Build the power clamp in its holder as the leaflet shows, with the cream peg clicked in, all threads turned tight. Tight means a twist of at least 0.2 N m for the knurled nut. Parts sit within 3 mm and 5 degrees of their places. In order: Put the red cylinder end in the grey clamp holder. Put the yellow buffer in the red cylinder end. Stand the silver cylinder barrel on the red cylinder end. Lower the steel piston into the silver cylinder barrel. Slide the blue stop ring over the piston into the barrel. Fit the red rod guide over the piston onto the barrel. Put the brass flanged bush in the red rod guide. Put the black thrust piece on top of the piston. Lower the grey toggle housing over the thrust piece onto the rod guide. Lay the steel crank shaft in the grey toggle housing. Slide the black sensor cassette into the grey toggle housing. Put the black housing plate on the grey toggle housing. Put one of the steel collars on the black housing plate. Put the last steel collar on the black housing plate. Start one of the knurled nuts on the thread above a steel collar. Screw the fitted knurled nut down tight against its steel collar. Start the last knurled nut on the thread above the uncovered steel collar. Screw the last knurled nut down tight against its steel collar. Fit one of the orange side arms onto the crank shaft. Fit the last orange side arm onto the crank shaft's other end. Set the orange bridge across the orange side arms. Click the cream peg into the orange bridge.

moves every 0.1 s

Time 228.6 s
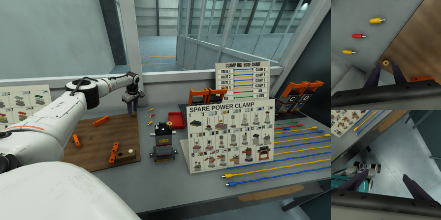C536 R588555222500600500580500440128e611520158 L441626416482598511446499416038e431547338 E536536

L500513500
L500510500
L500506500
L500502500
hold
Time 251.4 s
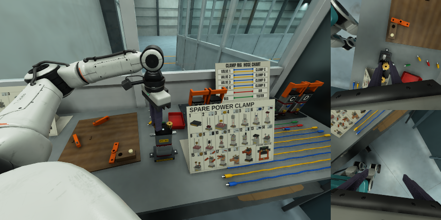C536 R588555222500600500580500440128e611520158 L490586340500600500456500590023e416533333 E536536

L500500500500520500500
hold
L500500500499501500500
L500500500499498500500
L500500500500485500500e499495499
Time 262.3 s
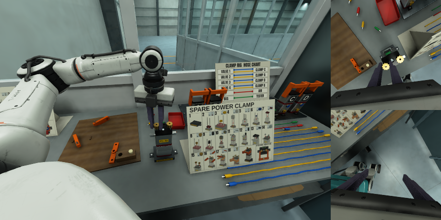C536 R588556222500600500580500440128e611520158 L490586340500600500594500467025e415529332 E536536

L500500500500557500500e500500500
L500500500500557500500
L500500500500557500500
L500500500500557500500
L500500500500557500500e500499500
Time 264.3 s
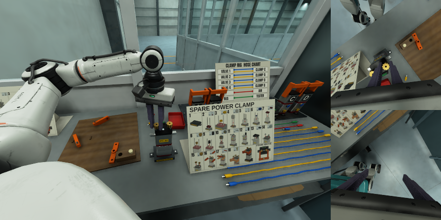C536 R588555222500600500580500440128e611520158 L490586340500600500405500530025e416532333 E536536

L500500500499513499500
L500500501500515500500
L500500501500514500500
L500500500500509500500
hold
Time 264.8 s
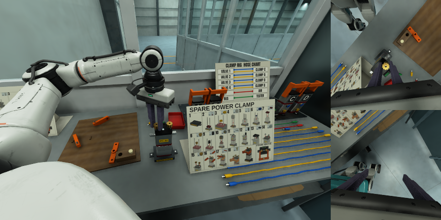C536 R588555222500600500580500440128e611520158 L490586340500600499413500549025e416532333 E536536

hold
L500500500500506500500
L500500500501513500500
L500500500501515500500
L500500499500514500500
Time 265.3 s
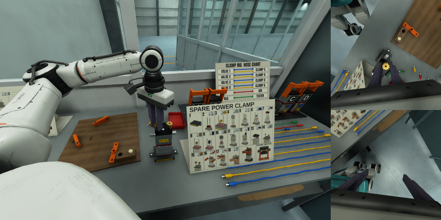C536 R588555222500600500580500440128e611520158 L490586340500600500423500564024e416533333 E536536

L500500500500508500500
hold
hold
L500500500500508500500
L500500500499514500500
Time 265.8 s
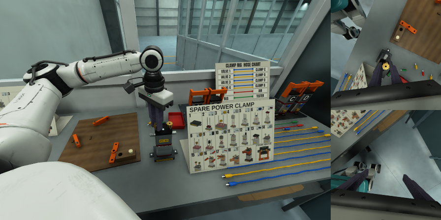C536 R588555222500600500580500440128e611520158 L490586340500600500430500572024e416533333 E536536

L500500499499516500500
L500500499500515500500
L500500500500510500500
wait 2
L501500500500501500510
hold
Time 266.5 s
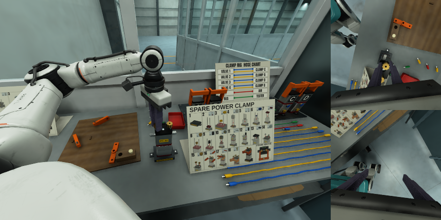C536 R588555222500600500580500440128e611520158 L490586340500600500443500582025e416533333 E536536

hold
hold
hold
hold
L499490500
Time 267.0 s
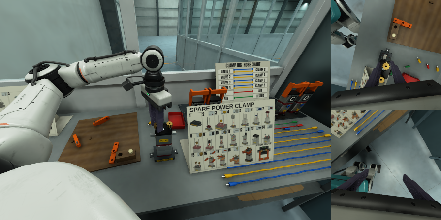C536 R588555222500600500580500440128e611520158 L490586340500600499444500583035e416533333 E536536

L498479500500499500500
L489469502501495500500e494488496
L477468504500490500494
L461485506500483500500
L448505508500478500500
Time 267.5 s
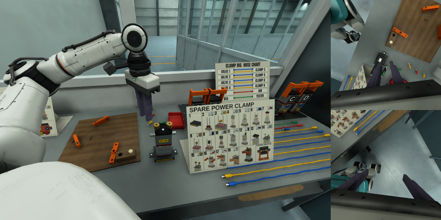C536 R588556222500600500580500440128e611520158 L476574342500600500429500570029e409530330 E536536

L442515509500476500500
L442517509500475500500
L444517508499475501500
L444517508499476501500
L444519509500476501500
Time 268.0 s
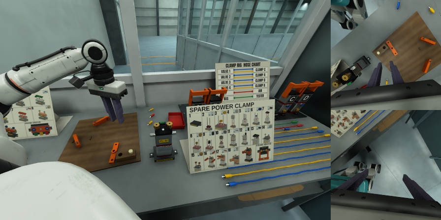C536 R588555222500600500580500440128e611521158 L445584347501600500404501529029e386538311 E536536

L444520509500476501500
L444521509500476501500e480510464
L445521509501476501500e483511466
L446522509501476500500
L445523508500477500500
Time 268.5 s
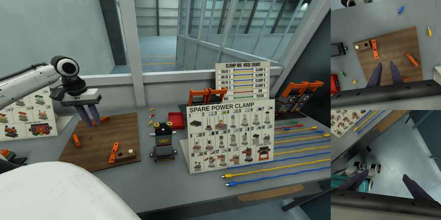C536 R588555222500600500580500440128e611520158 L414596352501600500401501483029e374543291 E536536

L445524508500477501500
L447524509500477501500e495502484
L447525509500477501500e497505489
L448524508501478501500
L456523508501481501500
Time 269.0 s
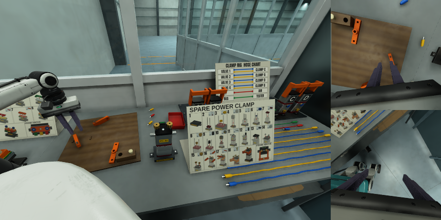C536 R588555222500600500580500440128e611521158 L385609357501600500418501443029e372544283 E536536

L465521506501484501500
L480518504501491501500
L492515502501497501500
L499509501
L500503501500500500500
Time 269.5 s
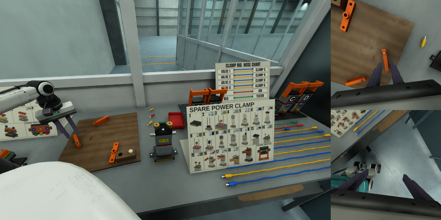C536 R588555222500600500580500440128e611520158 L377617358500600500425500434029e372544283 E536536

hold
hold
L502506500
L502512499500501501500
L501516500
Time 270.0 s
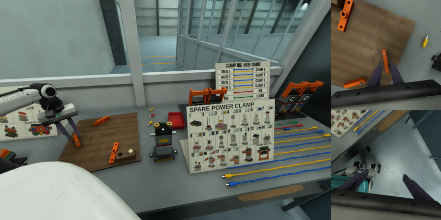C536 R588555222500600500580500440128e611520158 L377621358500600500425500434029e372544284 E536536

L501518500
L500516500e501505502
L500513500
L500507500
L500502500
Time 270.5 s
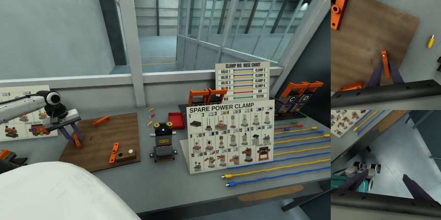C536 R588556222500600500580500440128e611521158 L377628358500600500425500434029e372546285 E536536

hold
L500500500500500500471
hold
hold
hold
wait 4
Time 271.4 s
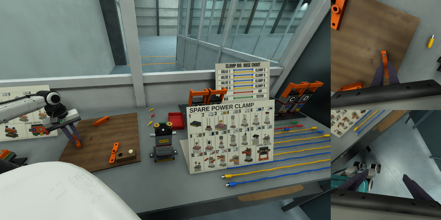C536 R588556222500600500580500440128e611521158 L377628358500600500425500434015e372546285 E536536

L503491500
L509480499
L524473496500503500500
L540470492500505499500
L549468491500506500500
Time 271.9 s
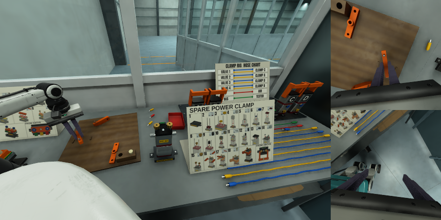C536 R588556222500600500580500440128e611521158 L388618356500600501422500437015e371545282 E536536

L552468490500506500500e502501507
L553469490499507499500e503502511
L553470491499507499500e506499519
L554470491499506499500e507497522
L555470490499506499500e510496527
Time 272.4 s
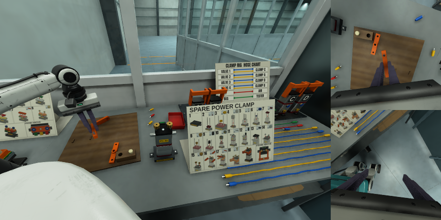C536 R588555222500600500580500440128e611520158 L417600351500600501415500447015e374544289 E536536

L555471490499507500500e513494532
L555473490499507500500e517493536
L556474490500507499500
L557475490500507499500
L557478490499507500500
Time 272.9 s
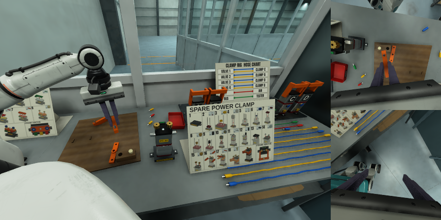C536 R588555222500600500580500440128e611520158 L447585345500600501409500459015e385539309 E536536

L558480490499507500500
L558481490500507499500
L558482489500507499500e542480532
L559484489500507499500
L559485490500507499500
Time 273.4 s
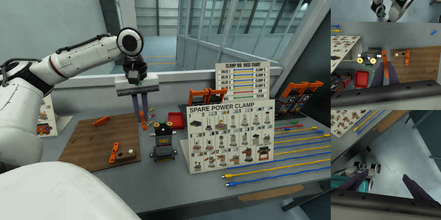C536 R588556222500600500580500440128e611520158 L480575339499600501404500472015e409529329 E536536

L559486489500507499500
L559487490500507499500
L558493490500507499500
L552501490500507499500e548491506
L535519494501505499500e528500503
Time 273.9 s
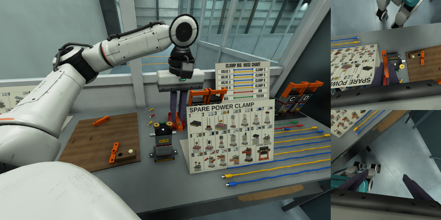C536 R588556222500600500580500440128e611520158 L511570332499600500401499485015e439522337 E536536

L516535498
L504543500
L500541501
L499531501
L500520500
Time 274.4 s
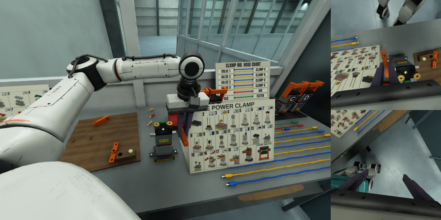C536 R588555222500600500580500440128e611520158 L516590332500600501401500487015e441530339 E536536

L500510500
L499503500
hold
hold
hold
L499500499499500500500
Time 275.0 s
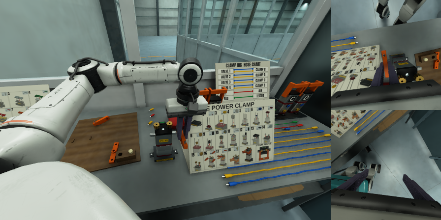C536 R588555222500600500580500440128e611520158 L516592332500600501401500487015e441532339 E536536

L497500498
L496500499
L495500499
L494500499
L494500499
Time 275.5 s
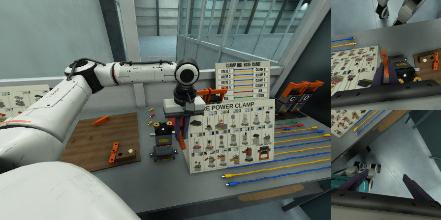C536 R588555222500600500580500440128e611520158 L513593331500600500401500487015e438532339 E536536

L494499499
L494499499
L495500499
L495500499500500501500
L494499499
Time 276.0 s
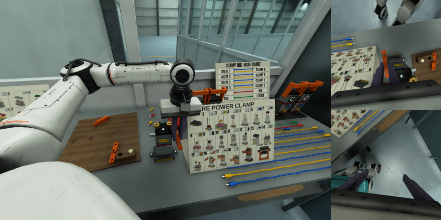C536 R588555222500600500580500440128e611520158 L510593331500600500401500487015e436532339 E536536

L496499500
hold
L500500500
hold
L500500500500500500511
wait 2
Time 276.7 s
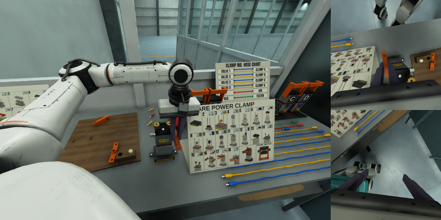C536 R588555222500600500580500440128e611520158 L509593331500600500401500487015e435532338 E536536

hold
hold
hold
hold
L500494500
L500485500500500499500e499491499
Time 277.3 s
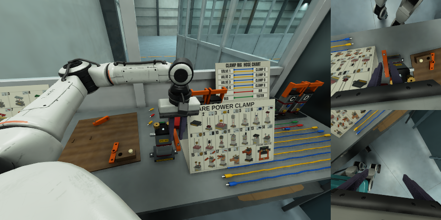C536 R588555222500600500580500440128e611520158 L509592331500600500401500486026e435532338 E536536

L499470501500499499500e499484498
L497456502500498500503
L485461508500491500500
L467478519500481500500
L454496527500475500500
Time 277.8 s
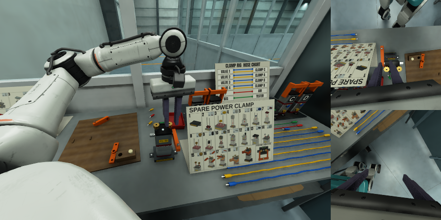C536 R588556222500600500580500440128e611521158 L502575335501600500404501471026e428526336 E536536

L450508528500472501500
L450513528500471501500
L451514529500471501500e460509482
L450514529500472501500
L450514529500472500500
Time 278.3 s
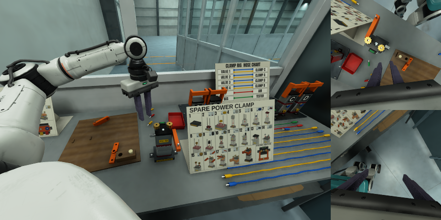C536 R588556222500600500580500440128e611521158 L474581351501600500433500426029e405532327 E536536

L450516529500472500500
L451516529500472501500
L452516528500472501500
L452517528501472501500
L451518528501472501500
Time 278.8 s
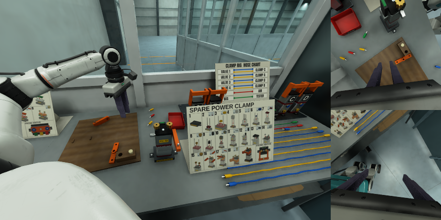C536 R588556222500600500580500440128e611521158 L447590367501600499482500402029e392537318 E536536

L452519528500472500500
L452520528500473500500
L452520528501473501500
L452521528501472501500
L453521528501473501500
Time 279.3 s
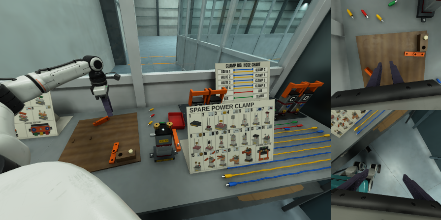C536 R588556222500600500580500440128e611521158 L420601383501600499535499406029e389539315 E536536

L454521528501473501500
L455521528501473501500
L459520525501476501500
Re500500501 L467519521501481501500e520501517
L479518515501488500500e517501515
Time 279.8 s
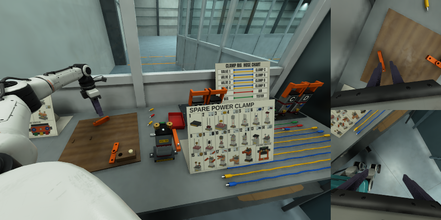C536 R588556222500600500580500440128e611521158 L396613396500600499574499433029e397540322 E536536

L491515509501494500500
L497512503
hold
hold
hold
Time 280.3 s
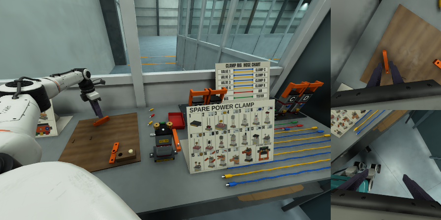C536 R588556222500600500580500440128e611521158 L394618399501600500577499437029e400541325 E536536

L501501501
L501506501
L502512501501501501500
L502517501
L500518501
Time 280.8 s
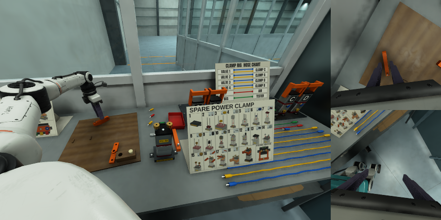C536 R588556222500600500580500440128e611521158 L394622399500600501577501436029e401543325 E536536

L500516500
L500513500
L500507500
hold
L500500500
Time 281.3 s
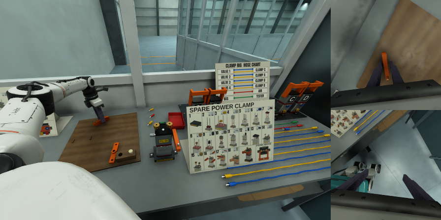C536 R588556222500600500580500440128e611521158 L394628399500600501577501436029e402545326 E536536

L500500500500499500471
hold
hold
hold
hold
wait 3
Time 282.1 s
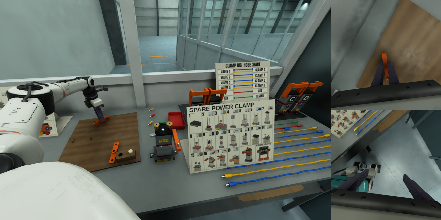C536 R588556222500600500580500440128e611521158 L394628399500600501577501437015e402545326 E536536

L502491498499500500500
L506482495499499500500
L516479486500495500500
L526479476500492499500
L534478469500491499500
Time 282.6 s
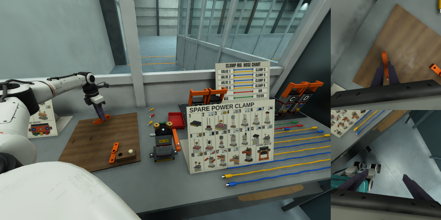C536 R588556222500600500580500440128e611521158 L401620393499600501582501442015e393541319 E536536

L540478465499489499500
L542478462499488499500
L543478462499487499500
L544478462498487499500
L544479461498488499500
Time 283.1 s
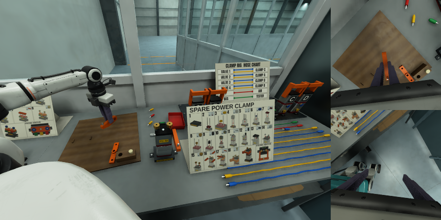C536 R588556222500600500580500440128e611521158 L424608373500600501593501462015e384540308 E536536

L543481461499488499500
L544482461499487500500
L544482461498487500500
L545483461498487499500
L545484460499487499500
